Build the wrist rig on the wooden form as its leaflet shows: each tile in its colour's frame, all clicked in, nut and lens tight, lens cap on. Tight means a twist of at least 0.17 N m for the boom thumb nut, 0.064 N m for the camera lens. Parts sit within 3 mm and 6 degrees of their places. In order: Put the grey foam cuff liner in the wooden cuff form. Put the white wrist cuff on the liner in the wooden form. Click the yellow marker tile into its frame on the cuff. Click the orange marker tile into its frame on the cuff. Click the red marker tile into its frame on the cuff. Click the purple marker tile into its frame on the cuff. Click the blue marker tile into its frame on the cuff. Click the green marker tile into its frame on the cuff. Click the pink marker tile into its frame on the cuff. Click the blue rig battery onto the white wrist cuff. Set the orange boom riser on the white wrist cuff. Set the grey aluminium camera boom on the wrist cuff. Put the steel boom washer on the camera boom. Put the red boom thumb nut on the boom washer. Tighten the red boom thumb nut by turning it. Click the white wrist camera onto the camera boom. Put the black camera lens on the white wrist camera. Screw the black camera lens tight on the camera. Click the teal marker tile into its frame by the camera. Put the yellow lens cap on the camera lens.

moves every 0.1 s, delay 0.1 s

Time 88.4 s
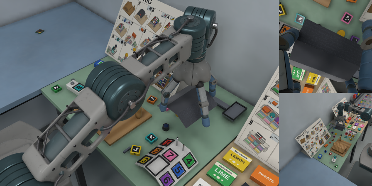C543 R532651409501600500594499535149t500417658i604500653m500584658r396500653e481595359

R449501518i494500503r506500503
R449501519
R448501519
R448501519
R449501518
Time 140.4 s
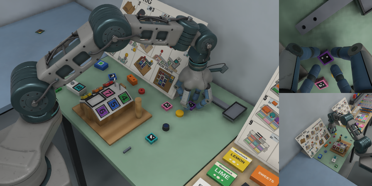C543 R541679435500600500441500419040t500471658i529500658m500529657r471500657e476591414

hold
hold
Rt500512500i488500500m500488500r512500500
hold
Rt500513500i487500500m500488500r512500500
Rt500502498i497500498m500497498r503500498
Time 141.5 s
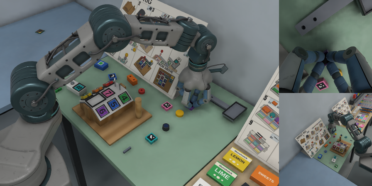C543 R541679436500600501441500419014t500484656i516500656m500517656r483500656e476591414

Ri492500496m500491496r509500496
Rt500505497i491500495
hold
R500500500
R500499500i492500496
R500498500
R502492497
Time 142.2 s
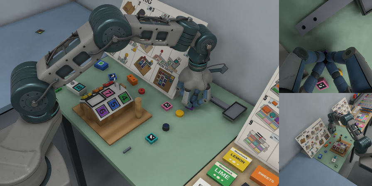C543 R541679436500600501441500419011t500485656i515500655m500515656r484500656e476591414

R507484493
R511479484500498500500e504498492
R514478474500493500500
R502482471500482500500
R481488475500468500500
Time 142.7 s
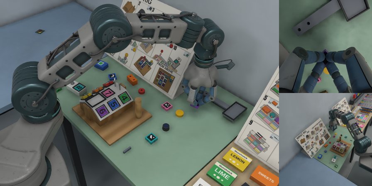C543 R545670429500600501445501417011t500485656i515500655m500515656r484500656e477589410

R463492481499458500500
R457493483499455500500
R458495483499455500500
R458495483499455500500
R457495483499455501500
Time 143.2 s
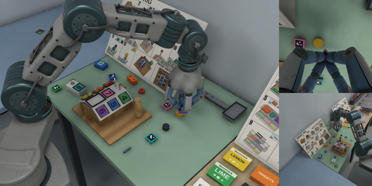C543 R528666418501600500515500401011t500485656i515500655m500515656r484500656e461577405

R457495483499455501500e462484492
R458495482500456501500e462486490
R457494483500456501500e463486491
R458494485501456502500e466487491
R460495489504456504500e471491490
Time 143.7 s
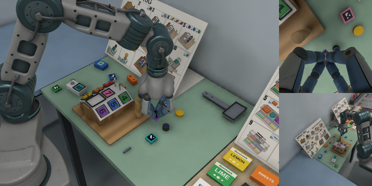C543 R505663409501600501583500445011t500485656i515500655m500515656r484500656e439568400

R461495493508458506500
R463496497513461507500
R467497502517464508500
R469497505521467509500
R471497507523470509500
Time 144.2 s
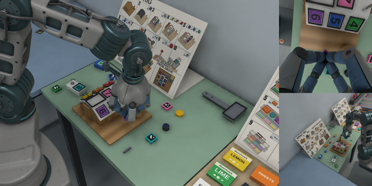C543 R484660407487598516598510519011t500485656i515500655m500515656r484500656e429564395

R472498507525471508500
R474501507523476506500
R479507508517484503500
R486508507510491502500
R494505504
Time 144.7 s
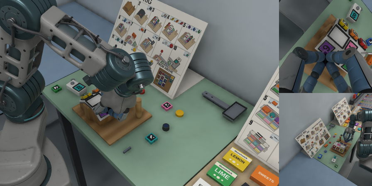C543 R469660412465584541577502564011t500485656i515500655m500515656r484500656e437566389

hold
hold
hold
R498505502501500501500
R495509504
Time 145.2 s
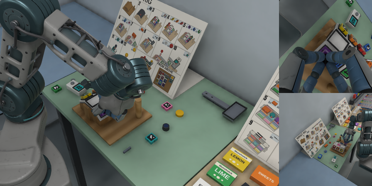C543 R468661413462582542575500566011t500485656i515500655m500515656r484500656e439567388

R495509505
R496507504
R497506503
R498505502
R498504502
